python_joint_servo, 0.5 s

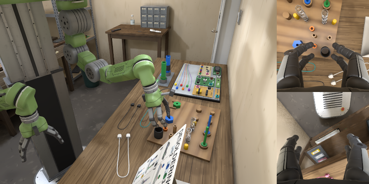R joints -15 -55 57 111 119 150 48, 273 -146 841, 0 0 -100, 9 100 0, 126, tips 18 -74 147, 18 74 147, -18 74 147, -18 -74 147. L joints 6 -16 74 57 133 119 -111, 561 276 903, 30 16 -94, 45 -89 -1, 50, tips 18 33 146, 18 -33 147, -18 -33 146, -18 33 146. Torso joints 681. Base. Camera 959 -232 1427, -63 58 -51, 69 72 -3
right.servo_j([-0.260, -0.967, 1.001, 1.944, 2.071, 2.610, 0.845])
right.gripper.move(0.126)
right.move_thumb(0.018, -0.074, 0.147)
right.move_index(0.018, 0.074, 0.147)
right.move_middle(-0.018, 0.074, 0.147)
right.move_ring(-0.018, -0.074, 0.147)
left.servo_j([0.098, -0.283, 1.284, 1.001, 2.315, 2.069, -1.939])
left.gripper.move(0.050)
left.move_thumb(0.018, 0.033, 0.146)
left.move_index(0.018, -0.033, 0.147)
left.move_middle(-0.018, -0.033, 0.146)
left.move_ring(-0.018, 0.033, 0.146)
torso.move(0.681)
base.move(0.000, 0.000, 0.000)

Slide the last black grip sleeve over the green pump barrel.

right.servo_j([-0.259, -0.966, 1.001, 1.944, 2.071, 2.610, 0.844])
left.servo_j([0.075, -0.259, 1.261, 0.991, 2.328, 2.048, -1.922])
left.move_middle(-0.018, -0.033, 0.147)
